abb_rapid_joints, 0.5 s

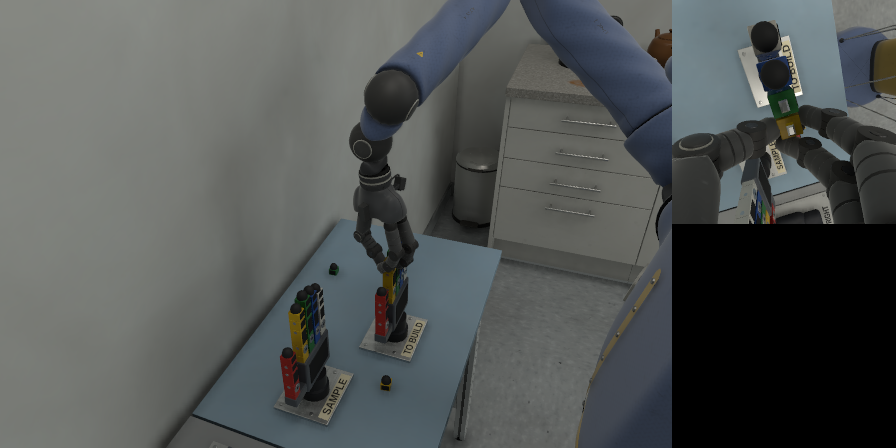R joints 128 24 -116 121 -66 30 15, 593 -50 243, -10 -3 -99, -98 20 9, 3, tips 0 -14 174, 15 21 178, -15 2 175. Torso joints 629. Base. Camera 176 768 941, 45 -70 -55, -85 -52 -4
MoveAbsJ [127.6,24.1,-115.6,121.1,-66.1,30.3,15.4], vmax, fine, tool0;
g_MoveTo 3.3;
Set_thumb [0.0,-13.9,173.7];
Set_index [15.2,21.4,177.8];
Set_middle [-15.2,2.4,174.5];
Set_torso [629.5];
Set_base [0.0,0.0,0.0];

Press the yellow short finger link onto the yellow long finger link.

MoveAbsJ [128.0,24.1,-115.2,121.0,-66.3,30.7,15.8], vmax, fine, tool0;
g_MoveTo 5.9;
Set_thumb [0.0,-16.2,174.3];
Set_index [15.2,23.5,178.1];
Set_middle [-15.2,5.1,174.9];
Set_torso [630.4];
